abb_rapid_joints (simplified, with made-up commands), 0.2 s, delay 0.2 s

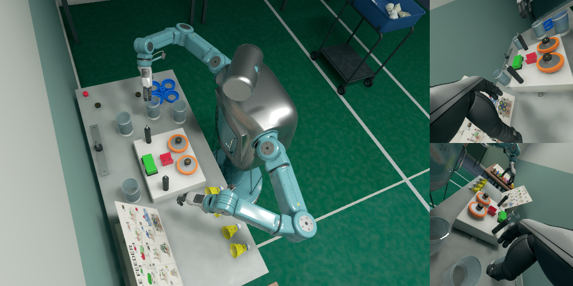R joints 59 77 -31 116 110 -77 -35, 437 -304 223, 1 0 -100, 35 94 0, 50, tips 15 14 124, 21 79 126, 4 79 125. L joints 65 84 -39 127 97 -65 -4, 442 297 223, 0 0 -100, -71 70 0, 85, tips 15 3 125, 21 -97 126, 4 -96 125. Torso joints 193. Base. Camera 657 614 1330, -31 -42 -85, -91 40 13
T_ROB_R: MoveAbsJ [59.3,77.3,-30.6,116.1,109.9,-77.3,-34.8], v10, fine, tool0;
T_ROB_R: g_MoveTo 50.1;
T_ROB_R: Set_thumb [14.8,14.2,124.1];
T_ROB_R: Set_index [21.3,79.4,125.6];
T_ROB_R: Set_middle [4.4,79.3,125.0];
T_ROB_L: MoveAbsJ [64.9,84.1,-39.1,126.5,96.9,-65.2,-3.7], v10, fine, tool0;
T_ROB_L: g_MoveTo 84.7;
T_ROB_L: Set_thumb [15.5,3.2,124.5];
T_ROB_L: Set_index [21.1,-96.5,125.7];
T_ROB_L: Set_middle [3.5,-96.4,125.2];
Set_torso [193.0];
Set_base [0.0,0.0,0.0];

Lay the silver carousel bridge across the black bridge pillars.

T_ROB_R: MoveAbsJ [63.8,72.2,-31.7,114.0,104.6,-79.5,-27.2], v150, fine, tool0;
T_ROB_R: g_MoveTo 50.2;
T_ROB_R: Set_thumb [14.4,14.1,124.1];
T_ROB_R: Set_index [21.2,79.5,125.6];
T_ROB_L: MoveAbsJ [64.9,83.9,-39.2,126.4,96.8,-65.3,-3.7], v10, fine, tool0;
T_ROB_L: g_MoveTo 84.6;
T_ROB_L: Set_thumb [15.6,3.1,124.6];
T_ROB_L: Set_index [21.0,-96.7,125.7];
T_ROB_L: Set_middle [3.6,-96.6,125.2];
Set_base [0.2,-0.1,0.0];
